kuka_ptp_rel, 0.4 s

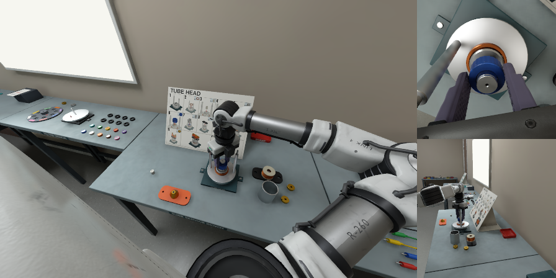R joints 41 107 -83 127 -72 86 26, 580 158 95, 0 -1 -100, 87 -49 0, 41. Torso joints 596. Base. Camera 243 39 544, 65 35 -68, 47 -88 0

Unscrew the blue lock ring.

PTP_REL {A1 -0.46, A2 -4.99, A3 2.61, A4 0.70, A5 -2.66, A6 4.74, A7 -45.05}
GRIP(31.4)
